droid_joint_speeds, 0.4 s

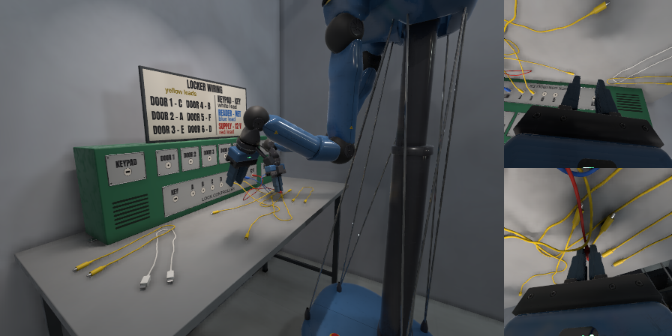R joints -33 16 75 12 -100 -126, 406 52 857, -25 9 -96, -33 -94 0, 11. L joints 56 -6 122 26 -102 -56, 354 449 988, 47 -7 -88, 15 99 0, 30. Torso joints 780. Base. Camera -133 1027 1157, 57 -80 -17, -81 -58 -2

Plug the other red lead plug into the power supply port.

[0.14, -0.18, 0.78, 0.09, -0.38, 0.93, 1.00, 0.00, 0.00, -0.01, 0.00, 0.00, 0.00, 0.68, 0.000, 0.000, 0.000, 0.000]
